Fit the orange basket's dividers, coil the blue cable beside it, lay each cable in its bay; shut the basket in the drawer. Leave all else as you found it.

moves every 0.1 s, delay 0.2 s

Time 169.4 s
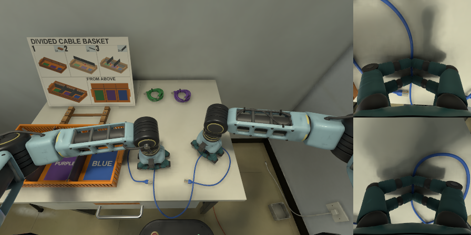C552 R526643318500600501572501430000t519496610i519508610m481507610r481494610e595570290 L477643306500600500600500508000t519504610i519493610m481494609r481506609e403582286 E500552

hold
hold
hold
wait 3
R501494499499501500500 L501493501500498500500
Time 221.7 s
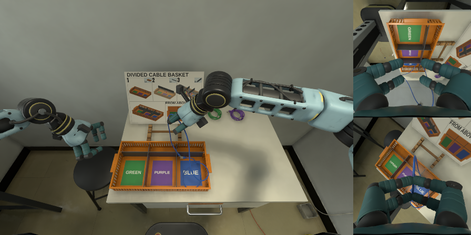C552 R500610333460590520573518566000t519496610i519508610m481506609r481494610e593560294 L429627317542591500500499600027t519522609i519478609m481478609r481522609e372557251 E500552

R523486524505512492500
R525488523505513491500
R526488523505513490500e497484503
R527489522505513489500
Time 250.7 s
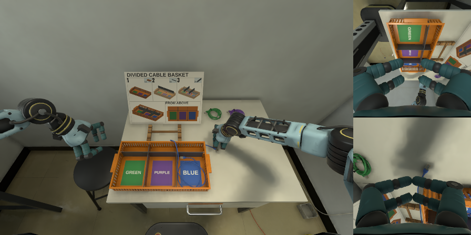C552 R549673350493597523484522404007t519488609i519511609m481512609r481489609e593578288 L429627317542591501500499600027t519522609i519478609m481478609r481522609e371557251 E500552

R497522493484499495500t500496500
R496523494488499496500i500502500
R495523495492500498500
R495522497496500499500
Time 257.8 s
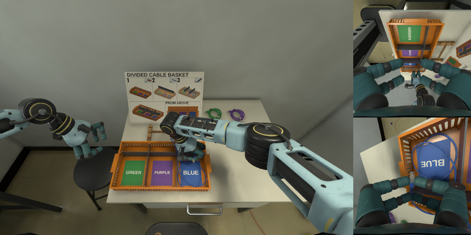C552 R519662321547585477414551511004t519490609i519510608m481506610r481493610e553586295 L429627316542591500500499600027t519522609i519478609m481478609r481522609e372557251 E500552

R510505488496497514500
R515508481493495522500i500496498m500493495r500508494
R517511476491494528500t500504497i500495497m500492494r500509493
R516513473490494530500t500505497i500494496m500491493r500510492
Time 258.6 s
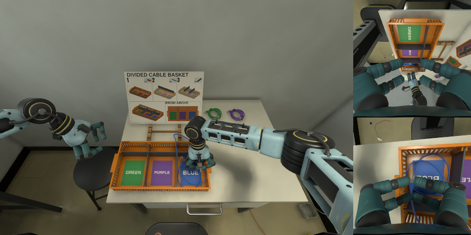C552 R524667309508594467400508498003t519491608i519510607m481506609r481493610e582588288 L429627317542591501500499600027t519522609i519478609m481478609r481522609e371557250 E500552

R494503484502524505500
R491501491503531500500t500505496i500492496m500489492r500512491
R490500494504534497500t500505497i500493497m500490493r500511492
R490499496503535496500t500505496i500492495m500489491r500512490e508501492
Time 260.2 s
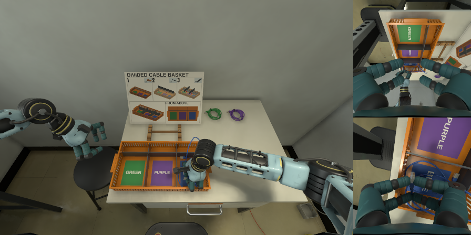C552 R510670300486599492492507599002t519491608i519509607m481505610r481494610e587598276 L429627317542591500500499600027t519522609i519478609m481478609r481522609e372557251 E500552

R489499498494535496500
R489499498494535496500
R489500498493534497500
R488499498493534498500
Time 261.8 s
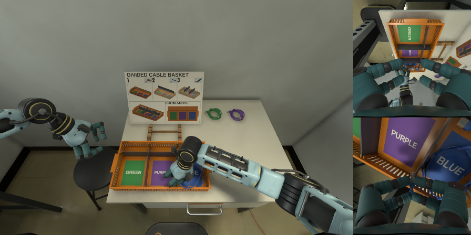C552 R498669299480597485587525543003t519491609i519510608m481506610r481494610e576607271 L429627317542591500500499600027t519522609i519478609m481478609r481522609e372557251 E500552

R501499499501501500500
R501494499502502498500
R502488500503505495500
R503483504503510493500
R504481508504515492500
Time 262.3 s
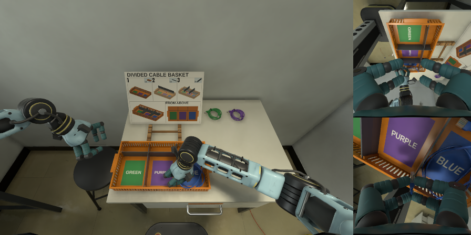C552 R498667299482598487588522542003t519491609i519510608m481506610r481493610e576607271 L429627317542591500500499600027t519522609i519478609m481478609r481522609e372557251 E500552

R506487513503517495500
R508495515502516498500i500495497m500492494r500509494
R508503514501513501500i500496498m500493495r500508495
R507508512501509503500
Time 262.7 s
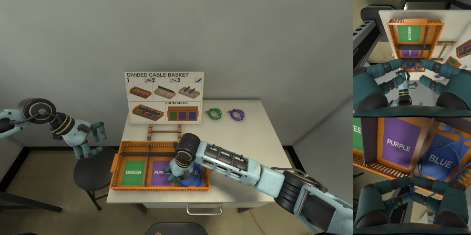C552 R499663303487599493595515527003t519491609i519510608m481506610r481493610e575607272 L429627317542591500500499600027t519522609i519478609m481478609r481522609e372557251 E500552

R506510511501507505500
R506511510502506506500
R506511509502505506500
R506512509501504506500
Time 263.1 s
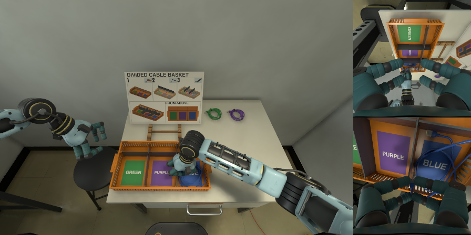C552 R501666308481598496597519515003t519491609i519510608m481506610r481494610e577607270 L429627317542591500500499600027t519522609i519478609m481478609r481522609e372557251 E500552

R505511509501504506500
R505512509501504506500
R505512509502504506500
R506512509502504506500e505499497
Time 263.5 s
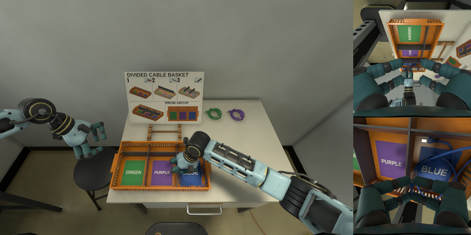C552 R503670312475597497596525511003t519491609i519510608m481506610r481494610e579608268 L429627317542591500500499600027t519522609i519478609m481478609r481522609e372557251 E500552

R505512508502504506500i500495497m500492494r500508494
R505512508501504506500i500496498m500493495
R505512508501504506500
R505512509502503506500
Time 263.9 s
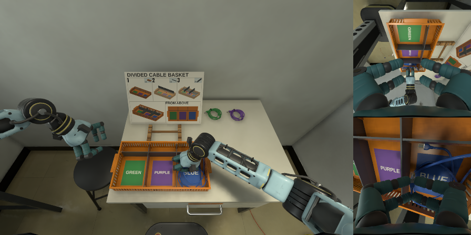C552 R504674315468595500595532506003t519491609i519510608m481506610r481494610e580608267 L429627317542591501500499600027t519522609i519478609m481478609r481522609e372557251 E500552

R505512508502503506500
R505512508502503506500
R505510507501503505500
R504507505501503504500
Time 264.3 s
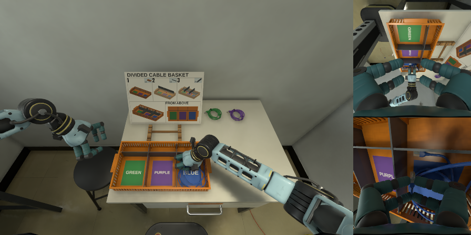C552 R506679319461592503592539503003t519491609i519510608m481506610r481494610e580609265 L429627317542591500500499600027t519522609i519478609m481478609r481522609e372557251 E500552

R502504502
hold
hold
hold
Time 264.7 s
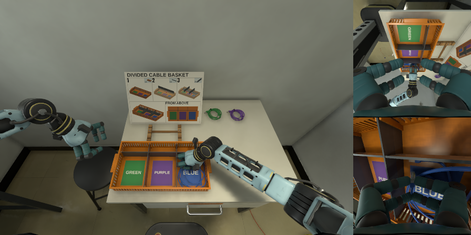C552 R506681320458590505591542501003t519491609i519510608m481506610r481494610e580609264 L429627317542591500500499600027t519522609i519478609m481478609r481522609e372557251 E500552

Rt500502498i500497498m500495495r500505495
Rt500496500i500502500m500503498r500497498
Rt500490501i500509501m500512499r500489499
Rt500489500i500511501m500515499r500486499
Rm500513500r500487499
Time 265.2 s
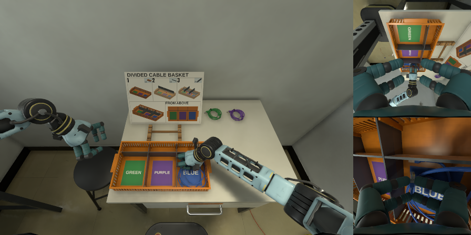C552 R506682320458590505591542501009t519487609i519512608m481509609r481490609e580609264 L429627317542591500500499600027t519522609i519478609m481478609r481522609e372557251 E500552

Rt500496500m500507500r500493500
Ri500502500
hold
hold
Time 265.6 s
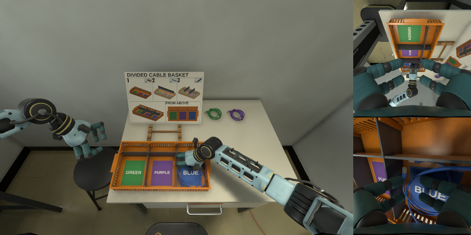C552 R506682320458590505591542501026t519479609i519521609m481521609r481479609e580609264 L429627317542591500500499600027t519522609i519478609m481478609r481522609e372557251 E500552

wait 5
R501497493500500499500
R501493487500499498500
R503485483500497494500
R504478483500495491500
R505472486499492488500
R506470490500488487500
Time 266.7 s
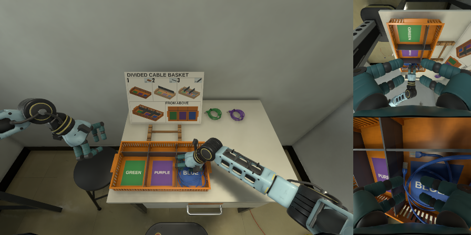C552 R507678316462592504592538503026t519479609i519521609m481521609r481479609e583609263 L429627317542591500500499600027t519522609i519478609m481478609r481522609e372557251 E500552

R509470493501481487500
R511472494502473487500e504486522
R513475495504466488500e506484522
R514478496505462490500e507483519
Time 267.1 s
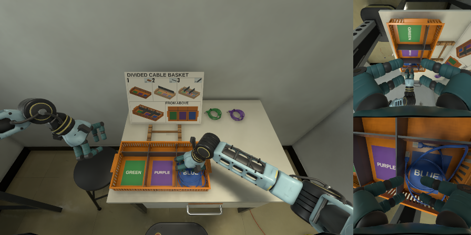C552 R509668313476597500595524519026t519479609i519521609m481521609r481479609e585605268 L429627317542591500500499600027t519522609i519478609m481478609r481522609e372557251 E500552

R515481497505460493500e508484515
R514483497505459494500e510484512
R514485498506459495500e511485510
R513486498507460497500e513485508
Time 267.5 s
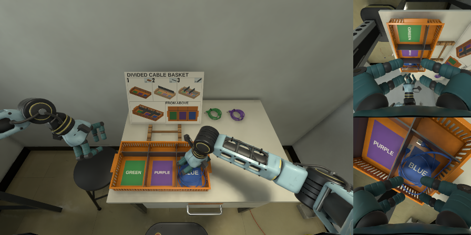C552 R515660311488599499574510566026t519479609i519521609m481521609r481479609e588600274 L429627317542591500500499600027t519522609i519478609m481478609r481522609e372557251 E500552

R512488498506466498500
R509491498504474499500
R506495499502485499500
hold
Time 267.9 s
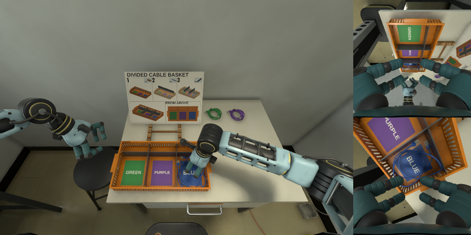C552 R518655311491600502542502591026t519479609i519521609m481521609r481479609e592595276 L429627317542591500500499600027t519522609i519478609m481478609r481522609e372557251 E500552

hold
hold
R500501502500489499500t500505500i500495500m500495500r500505500
R500502504499477497500
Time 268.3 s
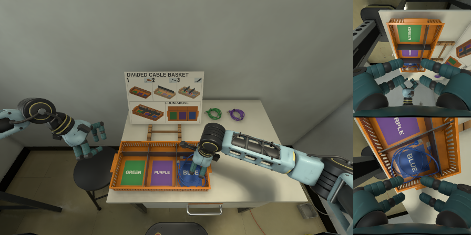C552 R519655311492600503534500594026t519479609i519521609m481521609r481479609e593594276 L429627317542591500500499600027t519522609i519478609m481478609r481522609e372557251 E500552

R499504508499464494500t500505500i500495500m500495500r500505500
R498506511500455492500t500505500i500495500m500495500r500505500
R497507512501450492500t500505500i500495500m500495500r500505500
R498508512503448492500t500505500i500495500m500495500r500505500
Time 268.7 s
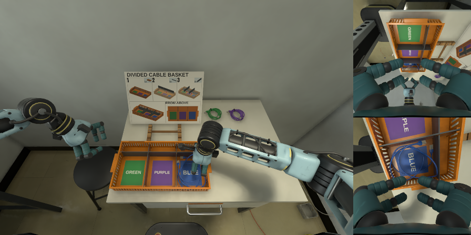C552 R519656314497600499496500600015t519485609i519516609m481516609r481484609e589592281 L429627317542591501500499600027t519522609i519478609m481478609r481522609e372557251 E500552

R498509512504448493500t500504500i500495500m500495500r500505500e487489516
R498510513505448493500t500502499i500497498m500497498r500503498
R497512513506448494500t500501500i500498500m500498500r500502500
R498515513507449494500t500503499i500497498m500496498r500504498
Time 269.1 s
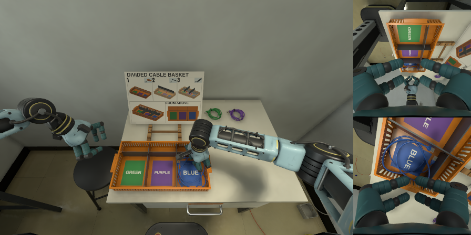C552 R518660319506600505437500577005t519490609i519511609m481510609r481489609e584589286 L429627317542591501500499600027t519522609i519478609m481478609r481522609e372557251 E500552

R497519513509449496500t500500501i500501501m500501501r500500501
R497524513509451497500i500500501m500500501r500500501
R497528510508461498500r500499501
R498529506506472499500e495503500
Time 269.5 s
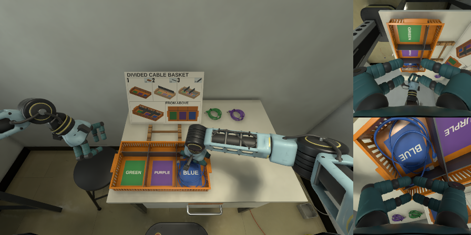C552 R517667324505598518403500525003t519491609i519510608m481509609r481491609e582588288 L429627317542591500500499600027t519522609i519478609m481478609r481522609e372557251 E500552

R499527502504485500500e494505499
R500523501
R501521499
R501519499
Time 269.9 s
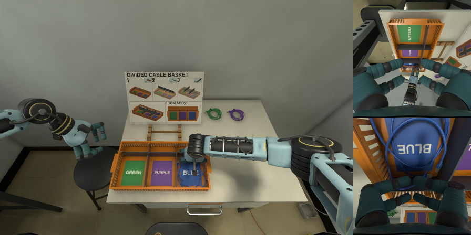C552 R516677326501597524400501500003t519490609i519510609m481509609r481491609e580590288 L429627317542591501500499600027t519522609i519478609m481478609r481522609e372557251 E500552

R501517498
R501513499
R501507499
hold
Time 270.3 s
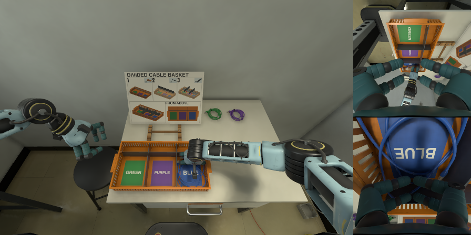C552 R516683326501597524400501500003t519490609i519510609m481509609r481491609e577592287 L429627317542591501500499600027t519522609i519478609m481478609r481522609e372557251 E500552

hold
hold
R501503499
R501506499
